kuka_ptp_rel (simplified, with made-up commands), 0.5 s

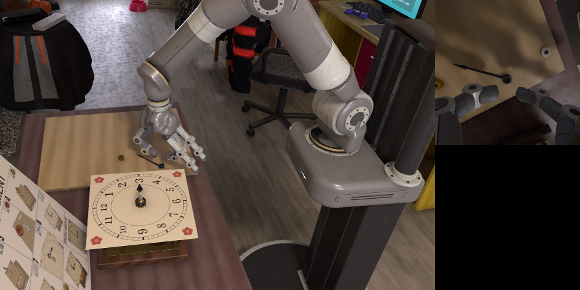R joints -12 35 -37 115 17 50 152, 515 -145 870, -3 2 -100, -88 48 4, 24, tips 0 -25 158, 30 124 157, 0 22 160, -30 125 157. Torso joints 736. Base. Camera 568 834 1640, -18 -79 -59, -98 17 7

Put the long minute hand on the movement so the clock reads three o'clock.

PTP_REL {A1 1.49, A2 2.34, A3 1.67, A4 0.39, A5 3.15, A6 -2.90, A7 -1.20}
GRIP(24.4)
